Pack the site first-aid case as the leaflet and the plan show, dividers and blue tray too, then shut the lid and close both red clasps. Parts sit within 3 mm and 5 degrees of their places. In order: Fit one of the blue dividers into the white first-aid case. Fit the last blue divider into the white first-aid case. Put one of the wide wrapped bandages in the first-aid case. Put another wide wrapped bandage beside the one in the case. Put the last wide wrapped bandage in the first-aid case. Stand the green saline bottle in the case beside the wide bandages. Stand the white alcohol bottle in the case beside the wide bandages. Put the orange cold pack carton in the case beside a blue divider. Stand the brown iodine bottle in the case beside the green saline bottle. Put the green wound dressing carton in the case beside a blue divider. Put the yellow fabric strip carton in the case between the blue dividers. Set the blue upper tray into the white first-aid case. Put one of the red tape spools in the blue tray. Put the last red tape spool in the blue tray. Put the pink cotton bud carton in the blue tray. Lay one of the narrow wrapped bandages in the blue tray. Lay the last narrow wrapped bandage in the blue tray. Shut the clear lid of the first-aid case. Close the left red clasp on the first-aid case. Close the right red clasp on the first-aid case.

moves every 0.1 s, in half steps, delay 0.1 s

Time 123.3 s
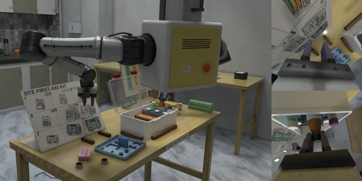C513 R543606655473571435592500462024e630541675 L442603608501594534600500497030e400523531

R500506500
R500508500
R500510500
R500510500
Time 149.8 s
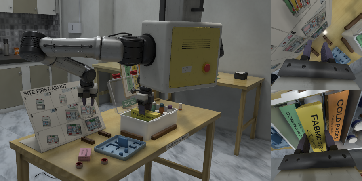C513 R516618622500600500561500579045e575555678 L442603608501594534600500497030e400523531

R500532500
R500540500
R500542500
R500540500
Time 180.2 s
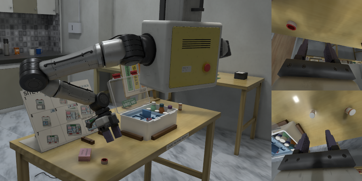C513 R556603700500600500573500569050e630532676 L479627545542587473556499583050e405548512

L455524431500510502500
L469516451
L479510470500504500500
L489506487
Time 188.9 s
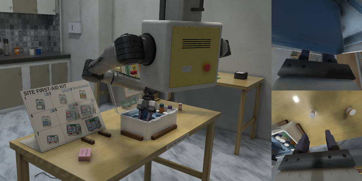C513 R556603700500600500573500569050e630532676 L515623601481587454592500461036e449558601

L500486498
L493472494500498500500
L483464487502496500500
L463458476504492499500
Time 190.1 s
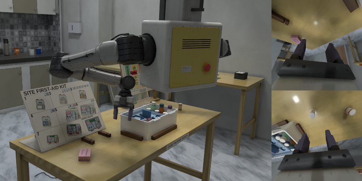C513 R556603700500600500573500569050e630532676 L485614576492592462598501482066e417548573

L418524424507484498500
L421532427509484498500
L423536427508484500500
L423542429508486500500e484492341
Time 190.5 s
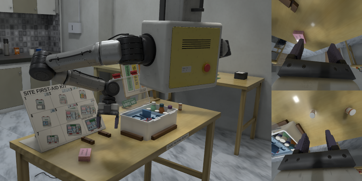C513 R556603700500600500573501569050e630532676 L468620561497594467600501493072e404545545

L424546432508486500500e497492347
L429544435508486500500e507488364
L439538446506488499500e513488390
L456526462504492499500e513490423
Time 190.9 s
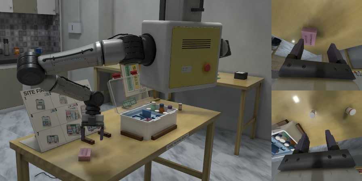C513 R556603700500600500573500569050e630532676 L453629547501596472600500504072e403543514

L471518476504494499500
L486508490
L495502497
hold
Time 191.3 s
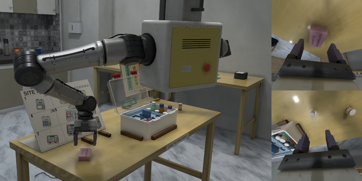C513 R556603700500600500573500569050e630532676 L448632543502597474600499507072e405541502

hold
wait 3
L500508498500500500494
L501518496
L502530492
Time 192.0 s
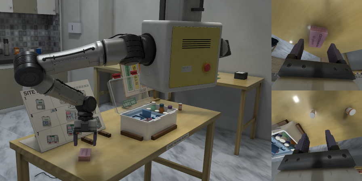C513 R556603700500600500573500569050e630532676 L448633542502597474600500507072e405541502

L502536490
L500536490
L500530490
L499520494
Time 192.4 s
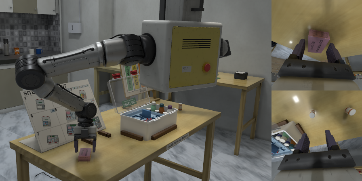C513 R556603700500600500573500569050e630532676 L448640541502597474600500507066e405544504

L501512496
hold
L500502500500500500497
hold
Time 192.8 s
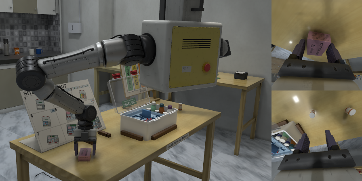C513 R556603700500600500573500569050e630532676 L448642540502597474600500507066e405545505

hold
hold
L500500500500500500494
hold
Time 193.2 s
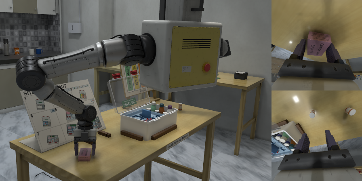C513 R556603700500600500573500569050e630532676 L448642540502597474600500507059e405546505

L500500500500500500494
hold
L500498500500500500494
hold
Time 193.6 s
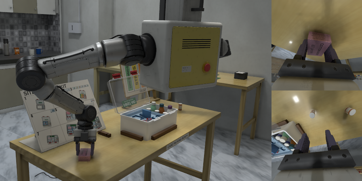C513 R556603700500600500573500569050e630532676 L448642540502597474600500507050e405546505

L500500500
hold
L500500500500500500494
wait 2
L502496500
L503488503
L508476510500504502500
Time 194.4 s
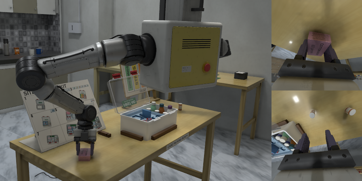C513 R556603700500600500573500569050e630532676 L448642540502597474600500507049e405545504

L515464522500508502500
L532450539500514500500
L543438552500518500500e489500555
L549432561500520500500e489502578
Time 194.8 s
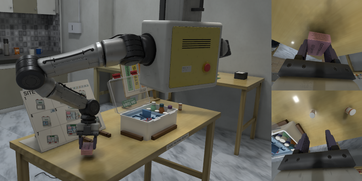C513 R556603700500600500573500569050e630532676 L452635544500597474600500502049e405545507

L553432569500522500500e491504597
L556438574498522500500
L557448576498524500500
L558460582500524498500
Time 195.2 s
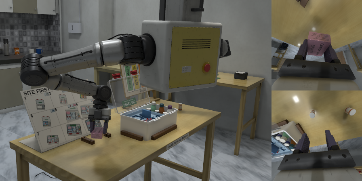C513 R556603700500600500573500569050e630532676 L463621558496597474599501486049e403546526

L559468587500526498500
L560476591500526500500
L561482593500524500500e545502635
L563484594500524500500
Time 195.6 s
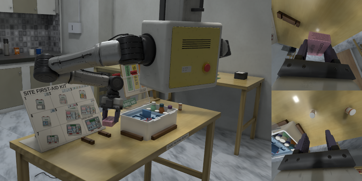C513 R556603700500600500573500569050e630532676 L475613575492596475595500468049e407548553

L563484594500524500500
L563486594500522500500
L563488596502522499500
L561492593502522499500
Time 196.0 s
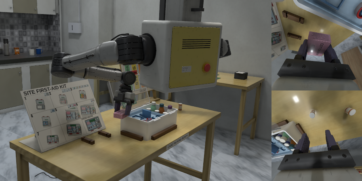C513 R556603700500600500573500569050e630532676 L488610595487596476588500453049e419548577

L559502587500520500500
L550520574500514500500
L539536559502510500500
L523546541502506499500
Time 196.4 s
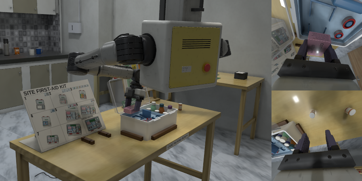C513 R556603700500600500573500569050e630532676 L500611613484596478581500441049e433549593

L513544524
L503532511500502500500
L501518504
hold
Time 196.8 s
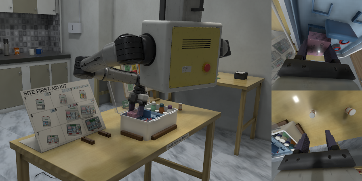C513 R556603700500600500573500569050e630532676 L503619619484597479579500439049e439554596

hold
hold
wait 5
L499502498
L499506498
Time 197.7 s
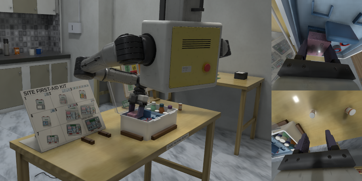C513 R556603700500600500573500569050e630532676 L503620619484597479579500439049e439554596

L500508500e501498502
L500510500
L500510500
L500510500
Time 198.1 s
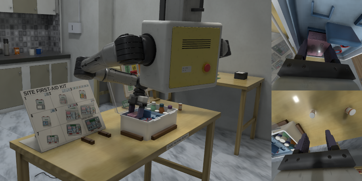C513 R556603700500600500573500569050e630532676 L503622619484597479579500439049e439554596

L500508500
L500506500
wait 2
L500500500
hold
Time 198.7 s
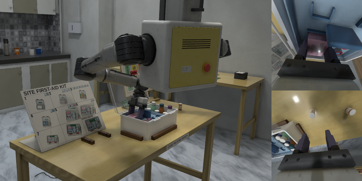C513 R556603700500600500573500569050e630532676 L503623619484597479579500439049e440555596

hold
hold
L500500500500500500510
L500500500500500500508
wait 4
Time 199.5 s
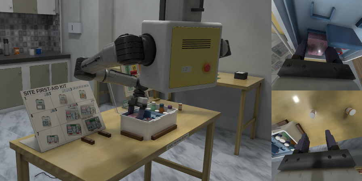C513 R556603700500600500573500569050e630532676 L503623619484597479579500439057e440555596

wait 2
R505504503504502501500 L500496500
R513510507509504504495 L500488500
R524520512514508510500 L496474499
R534528519519512513500 L491462496
R541534525525514516500 L476448490502498500500
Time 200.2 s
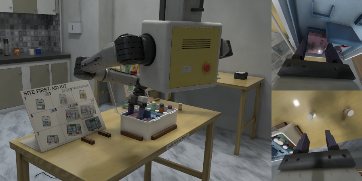C513 R558605701497600505575499567050e633532675 L503620619484597479579500439057e439554596

R547536526528514519500 L458438486502498499500
R549538527530516520500 L439432479502498499500
R551538529532518520500 L426430474502498499500
R551538529532516520500 L421428470502498499500
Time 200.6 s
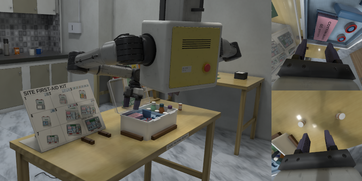C513 R568613707486596525581497558045e644535668 L495608616485597481580500439057e430546591

R552538529532516520500 L419432470502498499500
R552538529531516518500 L416442473502496499500e438448425
R552536529531516518500 L412456474503494497500e443456416
R547532526529516517500 L405476476505494495500
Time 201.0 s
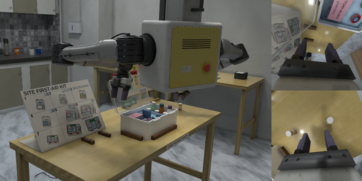C513 R578621713478585548588497547045e651537662 L479594610487598483581501441057e416535577

R542528521525514516500 L402498480507494496500
R530520514517508513500 L401520484510490494500
R518512509511504507500 L405536491515486491500
R509504506505502503500 L415544495517486490500
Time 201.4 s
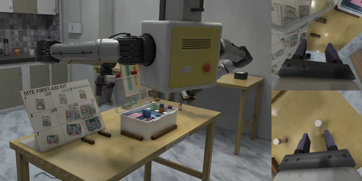C513 R587626717474573563592500539045e655541659 L459593606491599488584501445057e405532556

L430546499517486490500
L452538501512488493500
L471526501509492496500
L485512502
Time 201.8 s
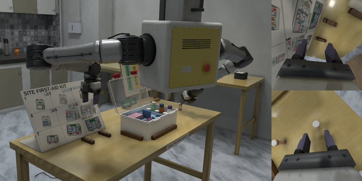C513 R588627718473571565593500538045e655541658 L444602605499600498589500454057e402536539

hold
hold
hold
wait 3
R499508506500502500494
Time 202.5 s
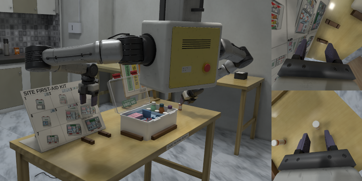C513 R588627718473571565593500538045e655541658 L442603606500600500589500455057e402536538

R495518513
R491530520
R489536526
R489540528e466524520
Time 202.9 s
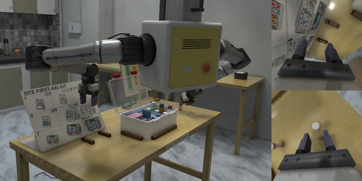C513 R587631721474571565593500537039e652544660 L442603606500600500589500455057e402536538

R489538528
R490532524
R493526519
R497518512
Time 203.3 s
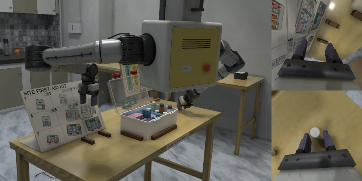C513 R584639726474571566593500537039e646549663 L442603606499600500589500455057e402536538

R498510508
R499504504
R500502502
hold
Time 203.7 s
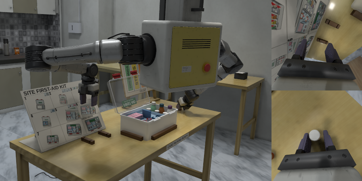C513 R584641728474571566593500537039e644551664 L442603606500600500589500455057e402536538

R500500500500500500461
hold
hold
hold
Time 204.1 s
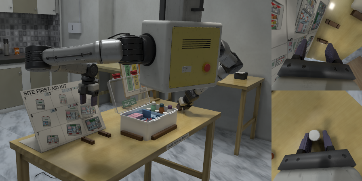C513 R584641728474571566593500537031e644551664 L442603606500600500589500455057e402536538

hold
hold
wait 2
R499494498
R499488498
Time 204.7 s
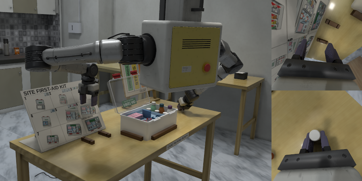C513 R584641728474571566593500537024e644551664 L442603606500600500589500455057e402536538

R492478492496502501500
R484468482489506501500
R471456468479510503500
R462450455472514503500
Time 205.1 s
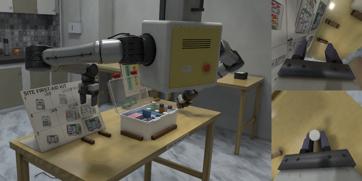C513 R582635725475574563594503534024e645548664 L442603606500600500589500455057e402536538

R453446447468516504500
R448444442464518503500
R446444441462518505500e490468514
R446442441464518505500
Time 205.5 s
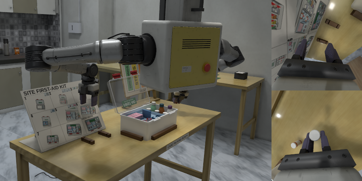C513 R572624714479586547597512521024e646541666 L442603606500600500589500455057e402536538

R447444440464518505500
R447450438462518505500
R448458434462518505500
R447468431464518505500
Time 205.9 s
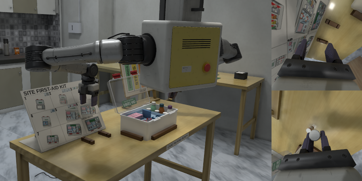C513 R562613702480595526598519504024e643537669 L442603606500600500589500455057e402536538

R448478427464518505500
R450484426464518505500e471498518
R451488424462518505500
R451488424464518505500
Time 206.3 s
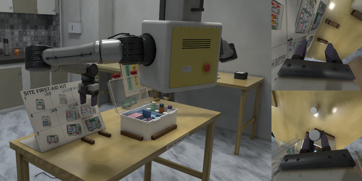C513 R551609687478598503597522486024e638537672 L442603606500600500589500455057e402536538

R451488424464518505500
R451490424464518505500
R448494425464518505500
R446502425464518505500
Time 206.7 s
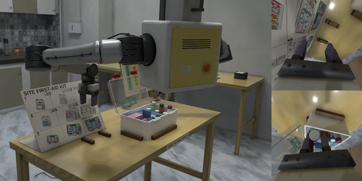C513 R541606671474595481593519468024e632539674 L442603606500600500589500455057e402536538

R444512426464518505500e460528511
R446522427464516505500e456530510
R444526426464518505500
R444528426464518505500
